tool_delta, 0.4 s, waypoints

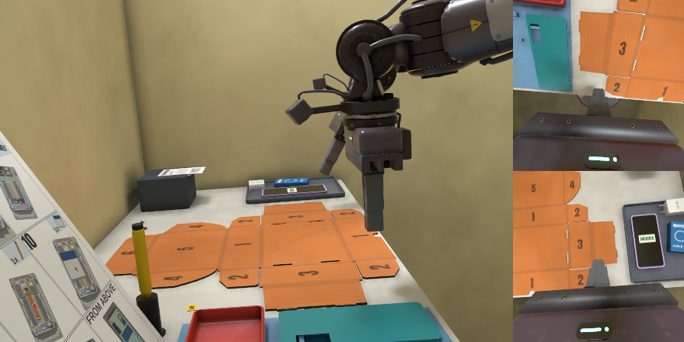R 124 193 982, -50 87 1, 1 0 100, 0. L 132 191 603, 0 100 0, 1 0 100, 0. Base. Camera 278, -2 19 98, 100 8 0

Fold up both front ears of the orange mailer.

R483497512501481500500 L495501520500500500501 B500500500
